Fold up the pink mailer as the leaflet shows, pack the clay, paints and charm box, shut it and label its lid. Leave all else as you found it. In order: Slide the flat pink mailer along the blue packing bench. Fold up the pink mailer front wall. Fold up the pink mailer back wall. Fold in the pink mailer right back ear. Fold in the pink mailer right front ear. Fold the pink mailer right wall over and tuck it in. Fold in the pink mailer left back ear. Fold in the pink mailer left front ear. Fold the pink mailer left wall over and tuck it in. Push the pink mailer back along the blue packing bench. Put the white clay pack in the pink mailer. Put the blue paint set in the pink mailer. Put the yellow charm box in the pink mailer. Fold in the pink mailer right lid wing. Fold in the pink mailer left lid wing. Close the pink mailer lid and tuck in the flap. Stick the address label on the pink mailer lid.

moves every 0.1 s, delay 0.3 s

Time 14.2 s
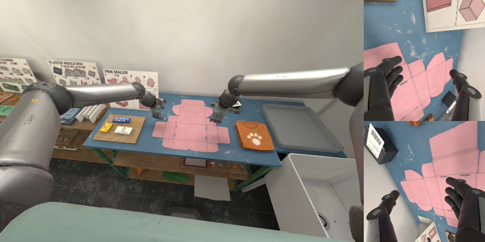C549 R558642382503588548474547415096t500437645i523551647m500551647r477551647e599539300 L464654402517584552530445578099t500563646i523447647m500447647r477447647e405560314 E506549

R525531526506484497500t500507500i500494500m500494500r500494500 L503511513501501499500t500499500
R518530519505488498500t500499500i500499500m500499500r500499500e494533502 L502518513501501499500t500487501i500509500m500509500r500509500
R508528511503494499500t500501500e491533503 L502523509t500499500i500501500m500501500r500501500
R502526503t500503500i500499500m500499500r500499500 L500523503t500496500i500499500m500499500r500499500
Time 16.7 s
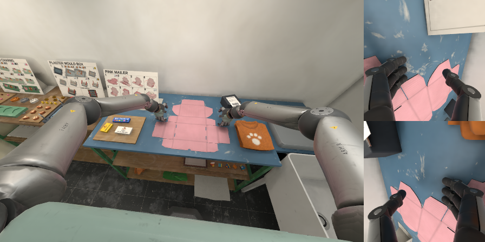C549 R576674401491582557513558419076t500451645i523544646m500544646r477544646e600571300 L465674414520582554530443576075t500549645i523456647m500456646r477456646e419575318 E506549

Rm500506500r500506500 L500507498i500494500m500493500r500493500
R500504497i500507501m500507501r500507501 L500504497i500493500r500492500
R499502494i500508501m500507501 L499501494i500492500m500492500
R499501486m500508501r500508501 L498501486m500492501r500491501
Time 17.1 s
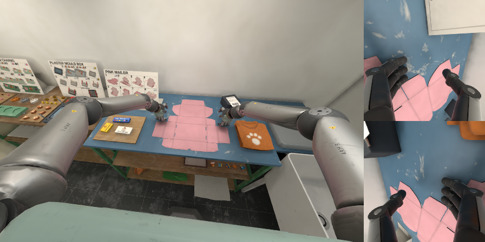C549 R576674402491582556513557419075t500451645i523544646m500544646r477544646e600571301 L465674414520582553530443576075t500549645i523456646m500456646r477456646e420575319 E506549

R498502477i500509500m500508500r500508500 L496501477i500492500m500492500
R497503468 L495502468m500492500r500491500
R497503464m500507499r500507499 L495503464i500494500r500492500
R497504461i500507499m500507499 L495504461
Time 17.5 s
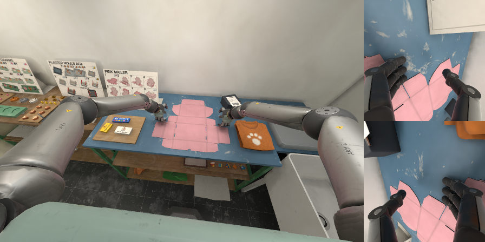C549 R575673398491582557513557419077t500451645i523546647m500546647r477546647e602570298 L465673410520582553530443576077t500549645i523453646m500454647r477454647e416574316 E506549

R497504460i500507499 L495504459e476496489
R497504458 L494504457i500496500e476496488
R496504457 L494504458t500501500e477497487
R496504459m500505500e519503482 L495504460r500493499
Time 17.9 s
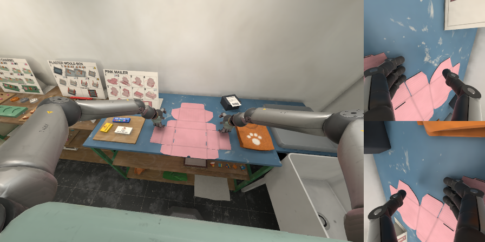C549 R574673384491582557513558419079t500451645i523548647m500548647r477548647e612567293 L463673396520582554530442576079t500548645i523451647m500451647r477452647e405572313 E506549

R497504463i500505500e517507482 L495504463i500497500m500496500
R498504468m500504500r500504500 L496504468
R498504474 L496504474500500499500
R499504484500500500500r500503500 L497504484i500498500
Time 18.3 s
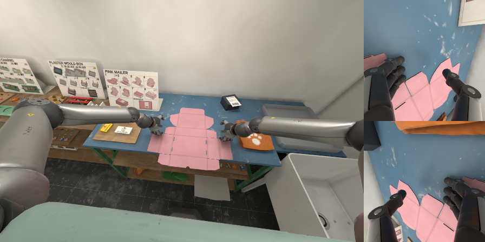C549 R572673368491582557513557419080t500451645i523549646m500549646r477549647e621565286 L462673381520582554530442576080t500549645i523451647m500451647r477452647e395570308 E506549

Rm500504500 L498504492m500496500r500494500
Ri500504500 Lm500496500r500495500
Rm500504500
R500501497t500497500i500507500m500506500r500506500 L499501496t500499500i500499500m500499500r500499500
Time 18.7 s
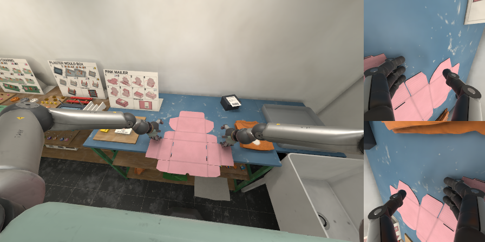C549 R571673360491582557513558419079t500451645i523548647m500548647r477548647e625567281 L461673373521581554529442576080t500549645i523452647m500452647r477452646e390570304 E506549

R500487497t500494499i500511499m500510499r500510499 L500489495t500496500i500504500m500504500r500504500
R499473497500499500500t500493499i500513499m500512499r500512499 L501475492t500492500i500508500m500508500r500509500
R493468499502491502500t500495500i500505500m500505500r500505500 L507474478501500497500t500489500i500512500m500512500r500512500
R484474499503482504500t500497500i500498500m500499500r500499500 L513485460501500495500i500512500m500512500r500512500
R474486500504471506500 L518496448501500494500t500492500i500512500m500512500r500511500e488504489
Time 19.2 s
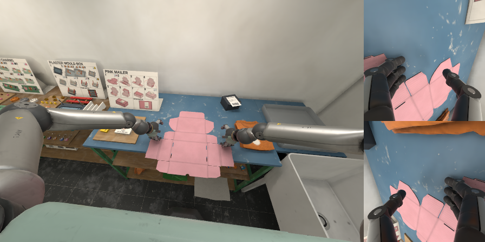C549 R571671359491582556513557419085t500449645i523553647m500552647r477552647e626565280 L461672371521582553530443576079t500548645i523452647m500452647r477452647e389569303 E506549

R466494502506462507500i500496500m500496500r500497500 L521501445501499492500t500491500i500511500m500512500r500511500e490509489
R463497503507457508500 L521504443501499492500t500489500i500505500m500505500r500505500e491514488
R461497503507456509500 L521504441501499492500t500495500i500505500m500505500r500505500
R460498503506456509500 L521503441501500492500t500495500r500503500
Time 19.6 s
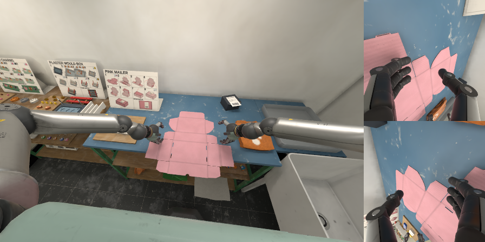C549 R564661360473579554530561426093t500445645i523556646m500556646r477556646e630561277 L466665358526580555526440576056t500539645i523465647m500465647r477465647e383567299 E506549

R462498502506457508500r500499500 L521502443501500491500t500497499m500503499
R465498502506462507500 L520503445501500492500t500489498i500506499m500507499r500506499e502529490
R470501501505468507500 L518503448501499492500t500499500i500501500m500501500r500501500e508535492
R475505501503473506500 L518507453501499493500t500500501m500499500e511546486
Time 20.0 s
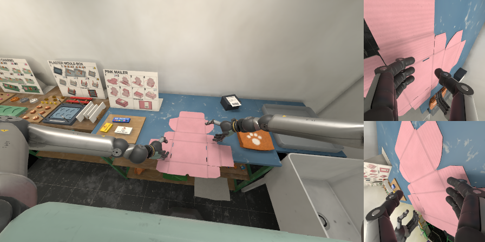C549 R547660360435569531558572462092t500445645i523555646m500554646r477555646e623563283 L475666333534576556518436575041t500531645i523472647m500472647r477472647e379575293 E506549

R480507501503479504500 L517514459501499494500e512555475
R486511500502486503500 L516524469t500501500e515550476
R492515499501492502500 L514533479502500498500i500499500e519538486
R498518499 L513533491e519524497
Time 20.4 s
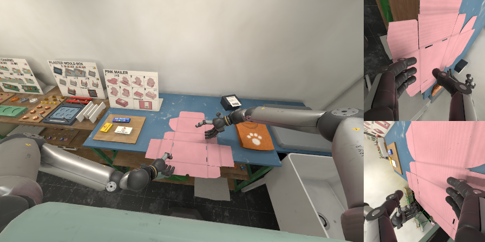C549 R534660361421561499561579498092t500444645i523555646m500554646r477555646e607568297 L484668311541572557511435575034t500527645i523475647m500475646r477475646e382590288 E506549

R500519499 L511530500501500499500e516515502
R500514499 L508518512e509503508
L505503522
Rm500503500 L503491524t500501500
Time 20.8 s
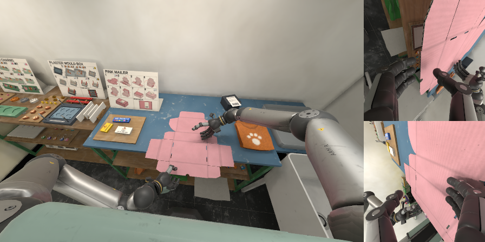C549 R530667361420558488558581508092t500444645i523555646m500554646r477554646e596575301 L490681301543569558509433574036t500528645i523474647m500474646r477474647e389608281 E506549

R499503498500500500500i500504500r500504500 L501485518
Rm500505500 L501478509497500500500
Ri500505500r500506500 L501473504493500501500
Ri500506500m500506500 L501471503491501501500e489467515
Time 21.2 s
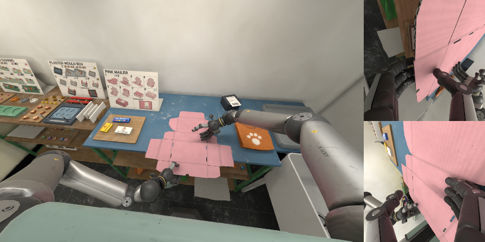C549 R530669362420559489558581508089t500444645i523551646m500551646r477551646e595577301 L493684309544569558508433573036t500528645i523474647m500474646r477474647e391606285 E506549

Ri500506500m500507500r500507500 L501472504491501501500e494462521
Ri500506500 L501473504490501501500e501462524
Ri500507500m500507500r500507500 L501472507489500502500e508461529
Rm500507500r500508500 L500472511488500502500e515455533
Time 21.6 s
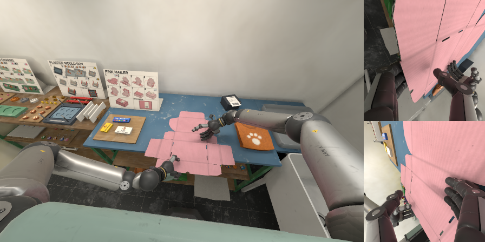C549 R530669362420559489559581508089t500444645i523552647m500551647r477551646e595577302 L493673313543573552508439579037t500528645i523474647m500474646r477473647e386596290 E506549

Rm500508500 L499471514487500503500r500502499e518455531
Ri500507499 L500470518485500503500e516458524
R500504498m500508499r500509499 L501464529481500504500r500503499e515455521
Ri500508499 L503457540478500504500
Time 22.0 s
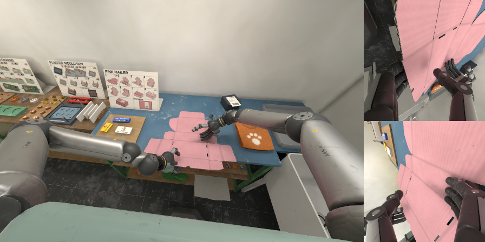C549 R530669362420559489559581508090t500445645i523552647m500552647r477552647e595577302 L494662316543581541509451587037t500528645i523474647m500473646r477472647e389579301 E506549

Rm500509499 L505458547479500504500r500504499
Rr500510499 L507463552481500503500r500505499
Rm500509498r500510498 L507470556483500503500
Ri500508499 L507477557484500502500
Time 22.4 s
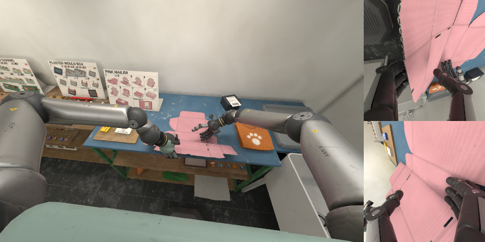C549 R530669362420559489559581509090t500445645i523553647m500553647r477552647e595577302 L494647327540590519510475596037t500528645i523474647m500473646r477472647e395561309 E506549

Rm500509498r500510498 L507485553487499501500r500504499e546485518
Rr500511498 L506492545491499501500r500504499e546485515
L505496537494500501500e543490512
Rm500509498 L503499528495500501500
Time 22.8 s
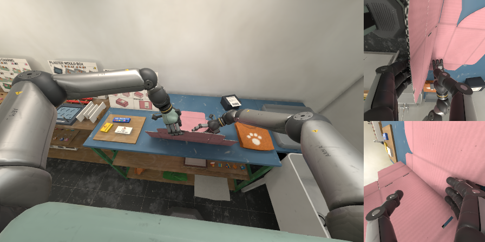C549 R530669362420559489558581509091t500445645i523554647m500553647r477553647e595577301 L497634350537593494511502599037t500528645i523474647m500473646r477473647e409552316 E506549

L501500515
hold
Ri500508499m500509499r500511498
Lr500502499
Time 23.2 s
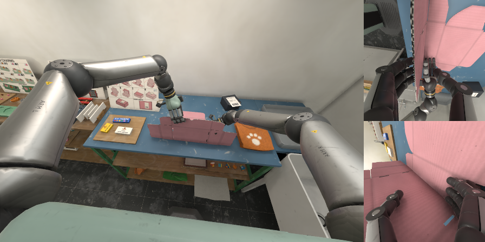C549 R529669362420559489558581509091t500445645i523554647m500554647r477553647e595577301 L499633366536592483511514598037t500528645i523474647m500473646r477474646e426548322 E506549

hold
hold
L501500500r500501500
L500501500
